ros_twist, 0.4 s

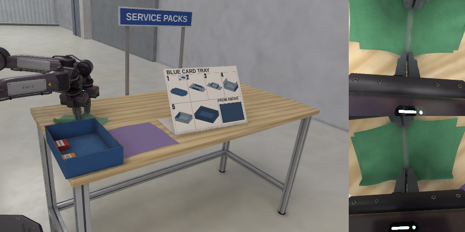R 457 -23 36, 15 17 -97, 75 -66 0, 2. L 521 47 34, 0 0 -100, -75 67 0, 2. Base. Camera 145 -1212 533, 54 76 -37, 83 -56 7

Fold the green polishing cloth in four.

right_twist: {linear: {x: 0.001, y: 0.000, z: 0.006}, angular: {x: 0.00, y: 0.00, z: 0.00}}
right_gripper: {position: 0.002}
left_twist: {linear: {x: 0.000, y: 0.000, z: 0.005}, angular: {x: 0.00, y: 0.00, z: 0.00}}
left_gripper: {position: 0.000}
cmd_vel: {linear: {x: 0.000, y: 0.000}, angular: {z: 0.000}}
